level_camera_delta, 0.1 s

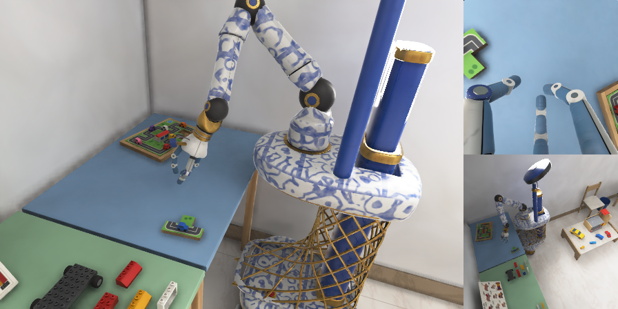R -130 607 881, -44 90 -6, -15 0 99, 31, tips 0 -45 147, 11 6 147, -11 7 147. Base. Camera 1436, 4 51 86, 100 -7 0

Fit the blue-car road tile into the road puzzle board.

R517500434496516498501t500500500i500500500m500501500 B500500500
